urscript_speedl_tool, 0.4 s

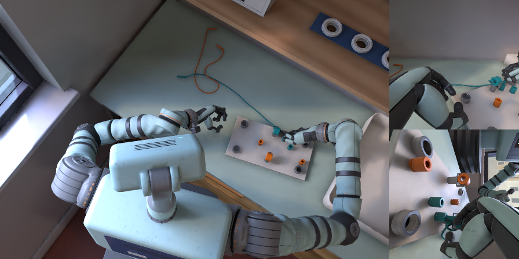R 334 1292 436, -28 79 54, -92 -6 -39, 7, tips 14 25 91, 15 52 89, 5 36 62. L 104 1251 449, 72 61 -33, -42 0 -91, 8, tips 15 -25 90, 15 -54 92, 5 -37 62. Base. Camera 1342, 1 95 33, 100 -1 0

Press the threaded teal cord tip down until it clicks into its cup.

speedl(in_tool([-0.028, 0.000, -0.042, 0.00, 0.00, 0.00]), a=5) # right
rq_move(231) # right
set_thumb([0.000, 0.000, 0.000]) # right
set_index([0.000, 0.002, 0.002]) # right
set_middle([0.000, 0.000, 0.000]) # right
speedl(in_tool([0.000, -0.003, 0.003, 0.00, 0.00, 0.00]), a=5) # left
rq_move(230) # left
set_thumb([0.000, 0.000, 0.000]) # left
set_index([0.000, 0.000, 0.000]) # left
set_middle([0.000, 0.000, 0.000]) # left
set_base([0.000, 0.000, 0.000])
